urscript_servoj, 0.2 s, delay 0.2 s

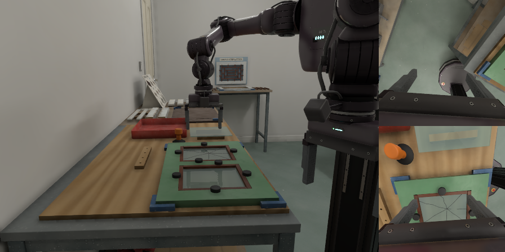R joints 94 76 -114 119 -72 -9 67, 365 -331 108, 0 0 -100, -90 43 0, 110. L joints 99 53 -116 108 -70 0 143, 444 252 125, 0 0 -100, 0 -100 0, 110. Torso joints 843. Camera 833 484 330, -43 -87 -23, -89 45 -2
servoj([1.6426, 1.3300, -1.9873, 2.0725, -1.2543, -0.1497, 1.1623]) # right
rq_move(0) # right
servoj([1.7326, 0.9297, -2.0310, 1.8769, -1.2264, -0.0058, 2.4957]) # left
rq_move(0) # left
set_torso([0.843])

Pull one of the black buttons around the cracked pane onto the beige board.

servoj([1.6426, 1.3384, -1.9636, 2.0806, -1.2759, -0.1418, 1.1649]) # right
servoj([1.7401, 0.9371, -2.0168, 1.8839, -1.2448, 0.0013, 2.4960]) # left
set_torso([0.831])
